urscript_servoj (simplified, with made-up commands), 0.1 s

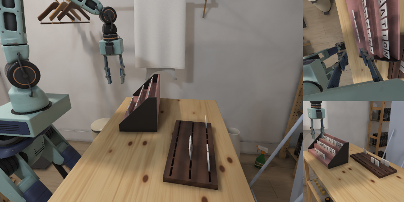R joints -49 1 -17 121 3 56 -65, 334 206 231, 1 5 -100, 100 9 1, 50. Torso joints 334. Base. Camera 647 -647 482, -15 91 -38, 99 15 -3
servoj([-0.8601, 0.0246, -0.2993, 2.1083, 0.0553, 0.9748, -1.1291])
rq_move(163)
set_torso([0.334])
set_base([0.000, 0.000, 0.0000])

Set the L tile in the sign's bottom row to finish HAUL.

halt
